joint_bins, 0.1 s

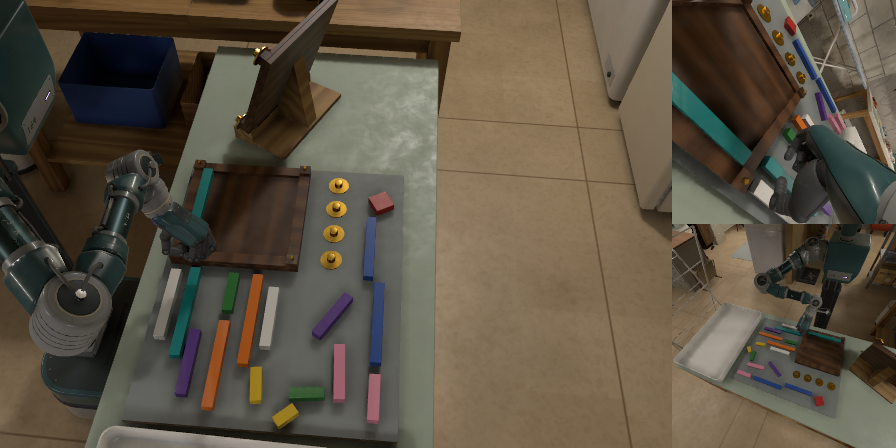R joints 68 42 -104 134 32 -99 85, 363 -109 67, -15 -33 -93, 98 5 -18, 14, tips 17 26 106, 18 67 108, 6 43 74, -10 40 66, -21 39 59. Torso joints 732. Base. Camera 740 -774 1144, -6 59 -81, 99 10 -1

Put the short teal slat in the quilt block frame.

131 136 124 126 129 132 119 36 128 128 128 128 128 128 128 128 128 128 128 128 128 128 128 128 128 128 128
